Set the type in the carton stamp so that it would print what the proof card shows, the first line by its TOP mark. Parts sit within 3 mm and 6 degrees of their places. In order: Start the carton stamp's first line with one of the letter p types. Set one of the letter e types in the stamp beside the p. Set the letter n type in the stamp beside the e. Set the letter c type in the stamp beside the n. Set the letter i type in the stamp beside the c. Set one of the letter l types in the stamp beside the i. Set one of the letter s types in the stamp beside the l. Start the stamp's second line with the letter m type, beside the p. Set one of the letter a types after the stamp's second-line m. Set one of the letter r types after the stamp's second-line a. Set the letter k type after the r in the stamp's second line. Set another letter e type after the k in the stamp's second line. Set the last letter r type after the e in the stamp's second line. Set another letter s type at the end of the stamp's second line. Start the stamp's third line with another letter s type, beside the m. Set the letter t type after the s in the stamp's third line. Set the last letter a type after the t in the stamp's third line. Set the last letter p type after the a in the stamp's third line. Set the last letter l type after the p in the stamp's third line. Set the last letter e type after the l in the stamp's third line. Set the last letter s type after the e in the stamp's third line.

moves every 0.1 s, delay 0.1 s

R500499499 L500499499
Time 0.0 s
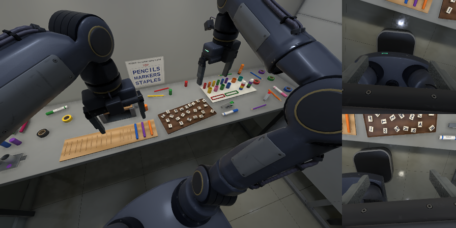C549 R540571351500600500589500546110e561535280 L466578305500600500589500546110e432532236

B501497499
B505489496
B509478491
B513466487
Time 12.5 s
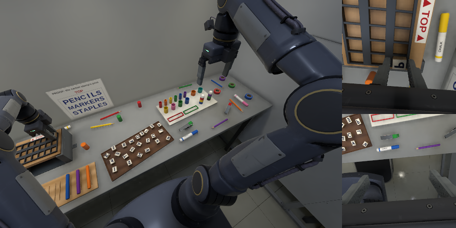C549 R540571351500600500589500546110e561535279 L356638330500600500453500588031e405558272

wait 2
L500493499
L503486500
L518483502
L535484504500499500500
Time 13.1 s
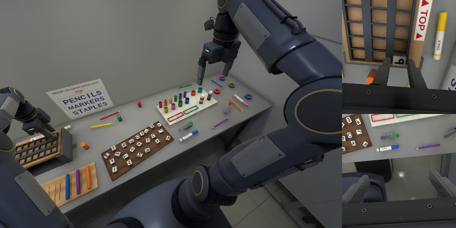C549 R540571351500600500589500546110e562535279 L359634331500600500453500588031e407556271

L549488506500498500500
L556494506500498500500
L560498507500497500500
L560500507500497499500
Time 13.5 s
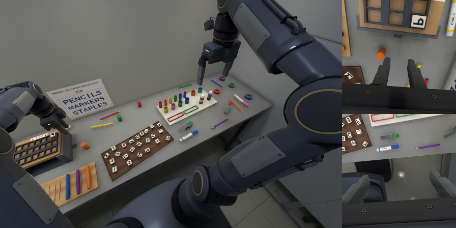C549 R540571351500600500589500546110e561535279 L382631334499600500450500587031e418548268

L558502507500497499500
L558504507500497500500
L559505507500497500500
L559506507500497500500
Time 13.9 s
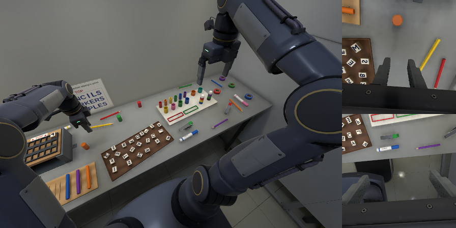C549 R540571351500600500589500546110e561535279 L407632337500600500446500584031e429544268

L558507506500497499500
L558509507500497499500
L556511507500497500500
L556513507500497500500
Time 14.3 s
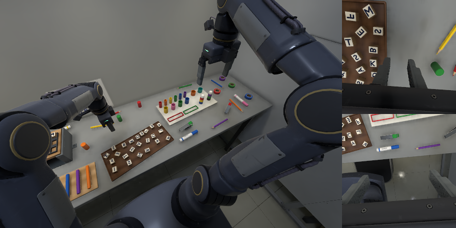C549 R540571351500600500589500546110e561535279 L432636341500600500442500582031e440544270

L556517506500497500500
L553520506501497499500
L544524505
L533525503500499500500
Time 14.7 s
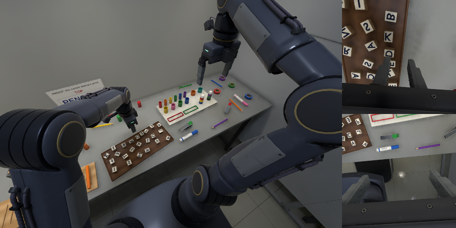C549 R540571351500600500589500546110e561535279 L454645344500600500439500580031e451547275

L519521501500499500500
L508514500
L501507499
L500502499
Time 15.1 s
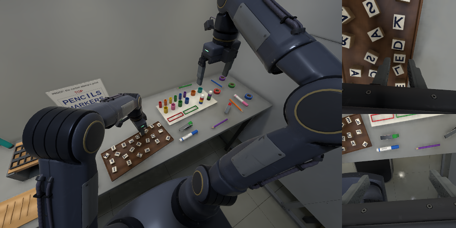C549 R540571351500600500589500546110e561535279 L459652344500600500439500579031e455550279

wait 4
L499499499
hold
hold
L499499498
hold
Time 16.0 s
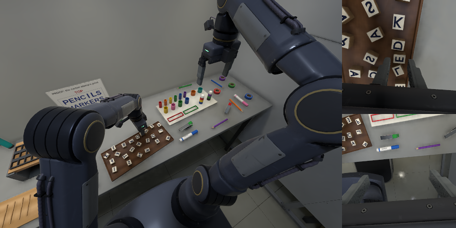C549 R540571351500600500589500546110e561535279 L459652344500600500439500579031e455550279

hold
L500508500
L500515500
L499514499
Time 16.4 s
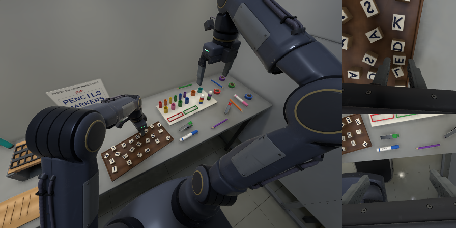C549 R540571351500600500589500546110e561535279 L459655345500600500439500579031e455552280

L499510499
L500505499
hold
hold
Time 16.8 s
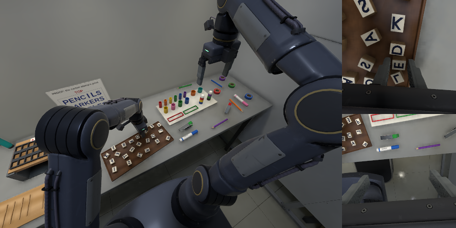C549 R540571351500600500589500546110e561535279 L459658345500600500439500579031e455553281

hold
L499499499500500500469
hold
hold
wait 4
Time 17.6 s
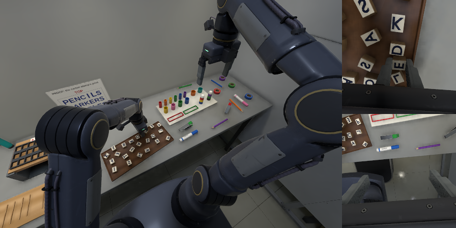C549 R540571351500600500589500546110e561535279 L459658345500600500439500579023e455553281

hold
L500492499
L499483498
L491471497
L481463496
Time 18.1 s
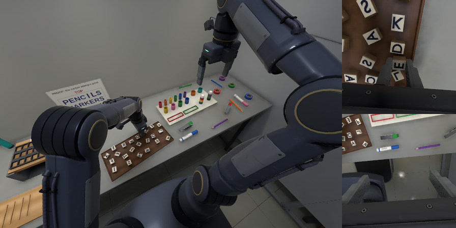C549 R540571351500600500589500546110e561535279 L458654344500600500439500579023e454550278

L464464494
L449470491500501500500
L441477490500502500500
L439480489500503500500
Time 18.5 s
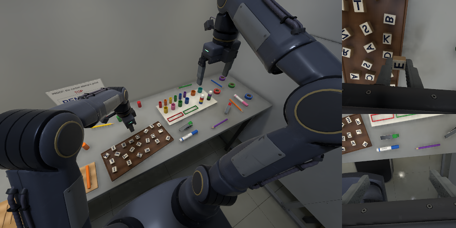C549 R540571351500600500589500546110e561535279 L441639342500600500439500580023e443544271

L439484489500504500500
L438486489500504500500
L437488489500503501500
L439490490500503501500
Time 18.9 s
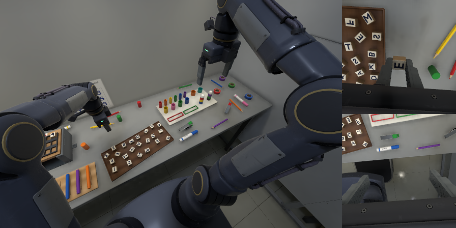C549 R540571351500600500589500546110e561535279 L415633338501600500444500583023e431543267

L439491489500503500500
L438492489500503500500
L436493489500504500500
L438495490500504500500
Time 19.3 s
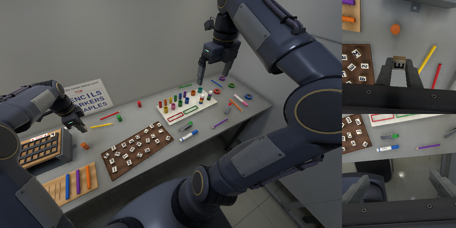C549 R540571351500600500589500546110e561535279 L388629333500600500448500585023e420546267

L437497489500503501500
L440498489500503501500
L445501490
L454504492501502500500
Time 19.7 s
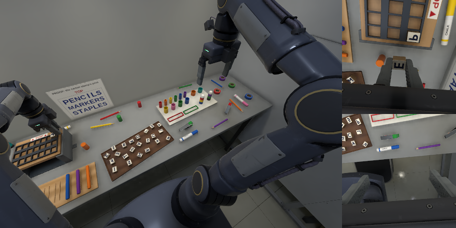C549 R540571351500600500589500546110e561535279 L362628329500600500452500588023e408554270

L470506494
L484506497
L494503499500500501500
hold
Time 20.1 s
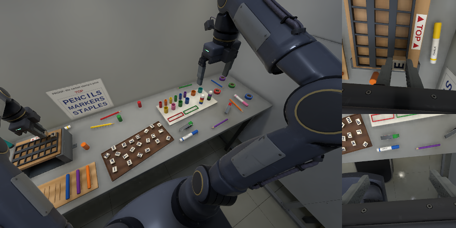C549 R540571351500600500589500546110e562535279 L350631327501600500453500588023e403559271

hold
hold
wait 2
L501500499
hold
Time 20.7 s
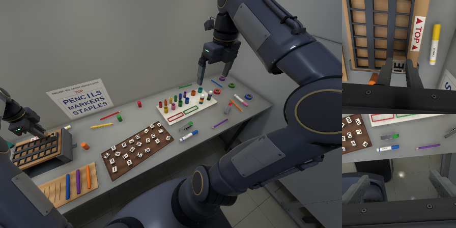C549 R540571351500600500589500546110e561535279 L350631327500600500453500588023e403559271

L501499500
hold
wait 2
L501506498
L501513498
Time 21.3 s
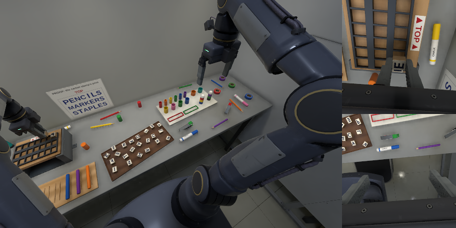C549 R540571351500600500589500546110e561535279 L350631327500600500453500588023e403559271

L500514499
L500512499
L500512499
L500512499
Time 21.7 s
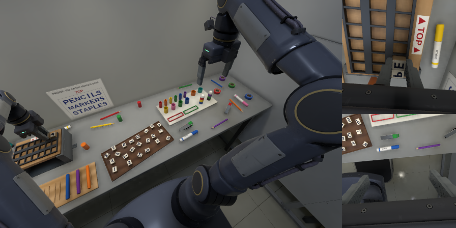C549 R540571351500600500589500546110e561535279 L350637327500600500453500588023e403560272

L501511499
hold
L501505499
L501501499
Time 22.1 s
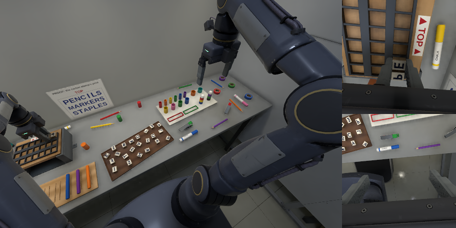C549 R540571352500600500589500546110e561535280 L350638328500600501453499588023e402560272

hold
hold
hold
L501500499500500500510
L501500499500500500508
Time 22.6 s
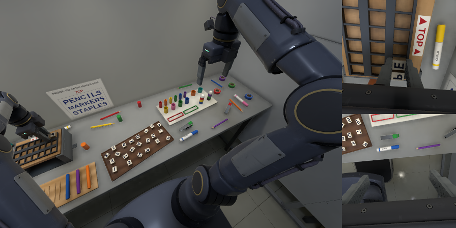C549 R540571351500600500589500546110e561535280 L350638327500600500453500588023e403560272

hold
hold
hold
hold
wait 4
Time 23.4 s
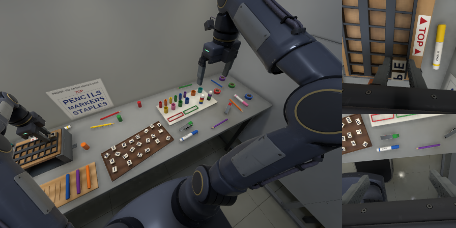C549 R540571351500600500589500546110e561535279 L350638327500600500453500588031e403560272

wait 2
L500493499500501500500
L503486498500503500500
L519482497500508500500
L538484495500514500500
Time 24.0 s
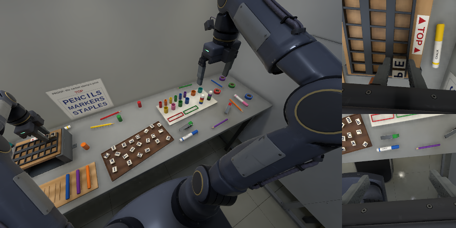C549 R540571351500600500589500546110e562535279 L351634327500600500456500590031e405557270

L553489493500523500500
L560494491500530500500
L561498491500535500500
L563500491500539500500
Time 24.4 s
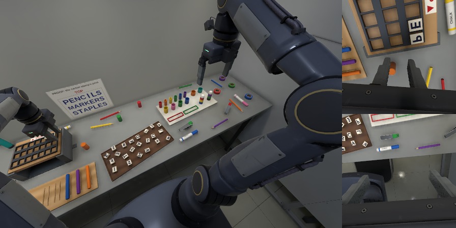C549 R540571351500600500589500546110e561535279 L374631324500600500492499600031e414545259

L563502491499541499500
L564503491499542499500
L563505491500542500500
L563506491500542500500
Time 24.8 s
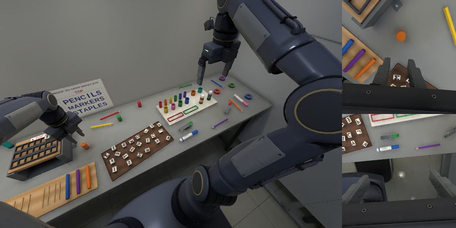C549 R540571351500600500589500546110e561535280 L401632321500600500551500586031e420539251

L563508491500541499500
L563509491500541499500
L561511491500541500500
L562513491500541500500
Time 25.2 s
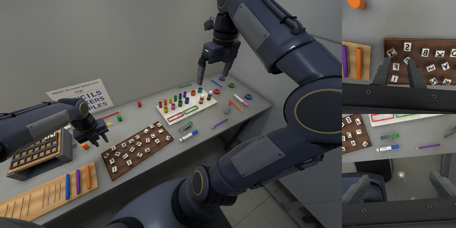C549 R540571351500600500589500546110e561535280 L428636317500600500592500540031e423538250

L560516491500538500500
L558520492500535499500
L548524493500528499500
L536525494500520500500
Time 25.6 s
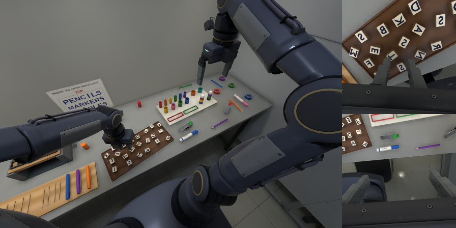C549 R540571351500600500589500546110e561535280 L453644314500600500599500486031e429539258

L522521496500512500500
L510515498500506499500
L502507499500502499500
L499502499
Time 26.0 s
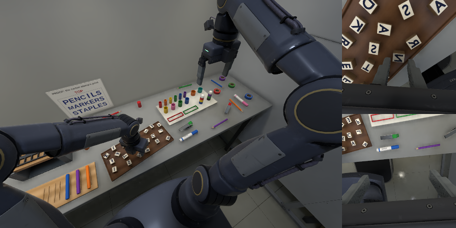C549 R540571351500600500589500546110e561535280 L462652313500600500595500470031e432541263

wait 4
L499499499
hold
L499500498
hold
hold
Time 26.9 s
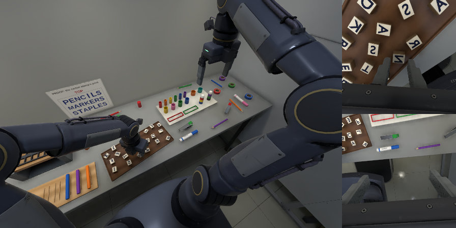C549 R540571351500600500589500546110e561535280 L461652313500600500595500470031e431541263

L500507500
L500514500
L499514499
L499509499
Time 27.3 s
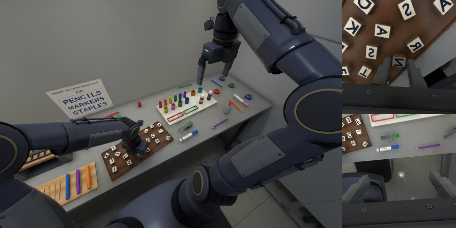C549 R540571351500600500589500546110e561535280 L461657313500600500595500470031e432543266

L500505498
hold
hold
hold
L500499499501500500469
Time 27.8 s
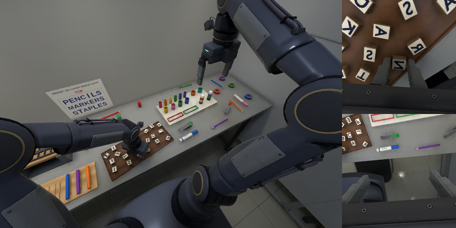C549 R540571351500600500589500546110e561535280 L461658313500600500595500470031e432543267

hold
L499499499500500500500
hold
hold
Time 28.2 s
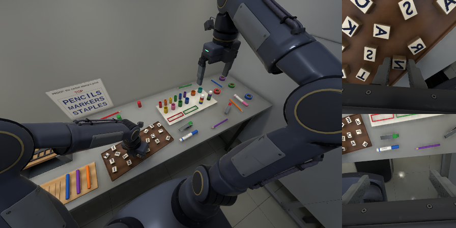C549 R540571351500600500589500546110e561535280 L461658313500600500595500470031e432543267

hold
hold
hold
hold
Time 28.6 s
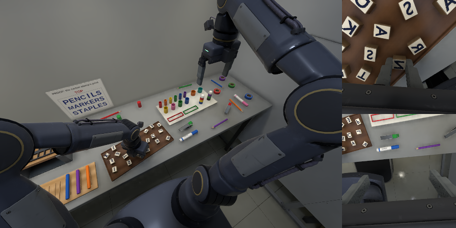C549 R540571351500600500589500546110e561535280 L461658313500600500595500470023e432543267

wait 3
L500493499
L499485499
L493473500
L483465501500501500500
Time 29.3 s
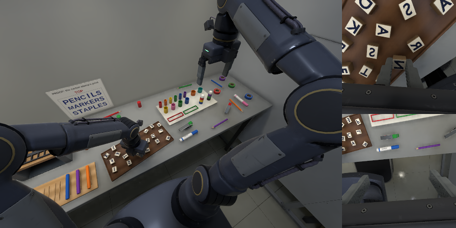C549 R540571351500600500589500546110e561535280 L460652313500600500595500470023e431541262

L467465502500503500500
L452471503500505500500
L444477504500507500500
L443481505500509501500
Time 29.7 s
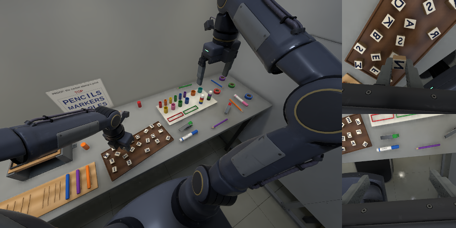C549 R540571352500600500589500546110e561535280 L442639315501600500593499463023e421539252

L442484505500512501500
L443487504500513500500
L441489505500514500500
L441490505500514501500
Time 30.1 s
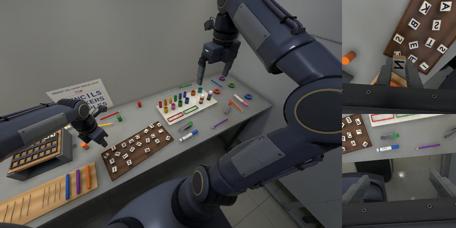C549 R540571351500600500589500546110e561535280 L417633317501600500585499447023e414540247

L440491505500514501500
L441491505500514501500
L441493505500514501500
L440494505501514500500
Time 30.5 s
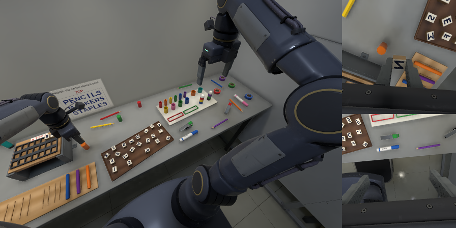C549 R540571351500600500589500546110e561535280 L391630320500600500572500430023e407544248

L441495505501513500500
L440496505500513501500
L441497505500513501500
L443499505500512501500
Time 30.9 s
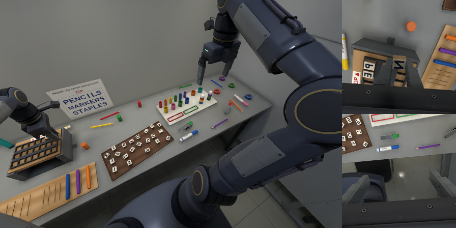C549 R540571351500600500589500546110e561535279 L365628322500600500557500418023e398552253

L448502504501510500500
L457504504501507500500
L470505502500504501500
L484506501500502501500
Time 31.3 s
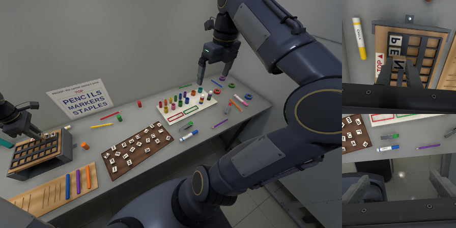C549 R540571351500600500589500546110e562535279 L347630324501600500547500412023e391562260

L494503500
hold
hold
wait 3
L502499500
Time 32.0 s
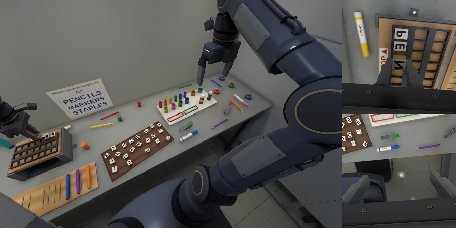C549 R540571351500600500589500546110e562535279 L345631324500600500547500412023e390563260

hold
hold
hold
L500507499
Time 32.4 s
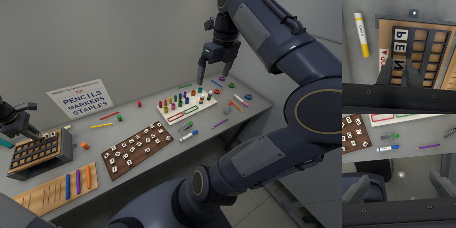C549 R540571351500600500589500546110e562535279 L345631324500600500547500412023e390563260

L500514499
L500515499
L500511499
L501511499
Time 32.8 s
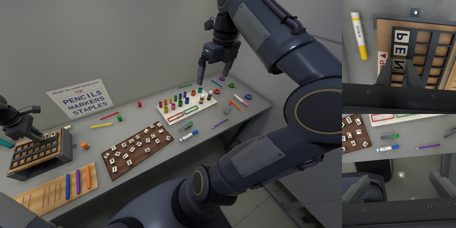C549 R540571351500600500589500546110e562535279 L345637324500600500547500412023e389564261

L501512499
L501512499
L501508499
L501505499
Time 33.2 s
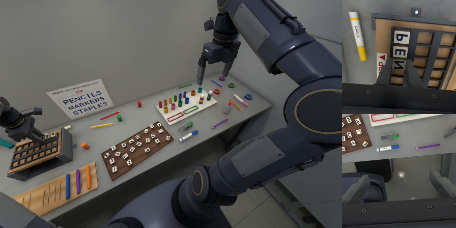C549 R540571352500600500589500546110e561535280 L344638325500600501547501412023e388565261

L501502499
L501501499
hold
hold
L501501499500500500510
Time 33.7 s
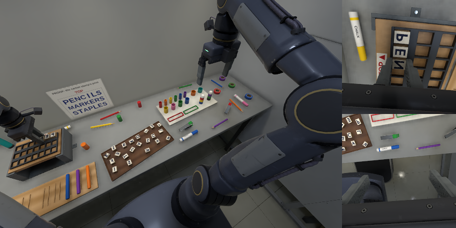C549 R540571351500600500589500546110e561535280 L345638324500600500547500412023e389564261

L501501499500500500508
hold
hold
hold
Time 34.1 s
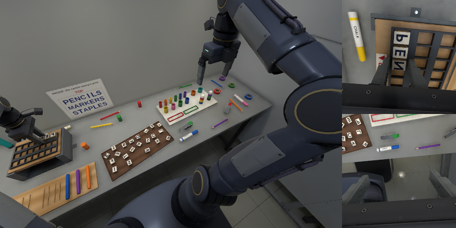C549 R540571351500600500589500546110e562535279 L345638324500600500547500412031e389564261

hold
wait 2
L500492499
L503486500
L518483502
